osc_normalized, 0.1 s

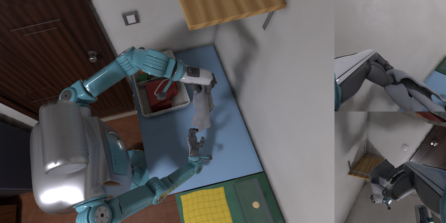R 534 -39 1075, 34 5 94, -16 99 0, 27, tips 15 26 124, 21 68 125, 4 69 125. L 558 24 1411, 32 -12 -94, -88 32 -34, 3, tips 12 -31 125, 22 -50 125, 2 -50 126. Base. Camera 367 -256 2044, 5 37 -93, 95 -32 -7

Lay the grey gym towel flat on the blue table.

[0.018, 0.006, 0.049, 0.000, 0.000, 0.000, 0.48, -0.001, 0.024, 0.000, 0.000, -0.011, 0.001, 0.000, 0.000, 0.000, 0.000, 0.000, 0.000, 0.000, 0.000, 0.000, 1.00, 0.000, 0.000, 0.000, 0.000, 0.000, 0.000, 0.000, 0.000, 0.000, 0.000, 0.000, 0.000]
